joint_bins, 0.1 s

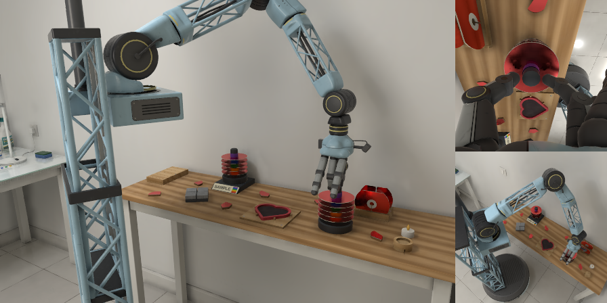R joints -3 61 -32 104 -122 -33 -98, 658 -236 955, 0 0 -100, -86 -52 0, 41, tips 0 -33 176, 30 125 157, 0 31 178, -30 124 157. Torso joints 757. Camera -195 -1181 1403, 42 87 -25, 90 -44 -3

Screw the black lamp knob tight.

132 126 134 128 119 132 99 66 128 129 128 128 128 128 128 128 128 128 128 128 128
